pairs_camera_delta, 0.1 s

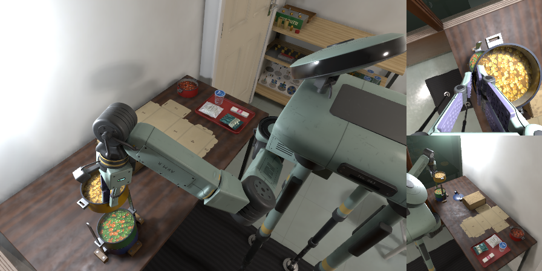R -235 163 675, -24 75 61, -58 -62 53, 7. Base. Camera 925, 8 -69 -72

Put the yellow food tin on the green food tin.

position x=+1 y=+3 z=-2 rotation rx=+0.2 ry=-0.2 rz=+0.2 grip=-7 | base forward=+0 left=+0 turn_left=+0.0
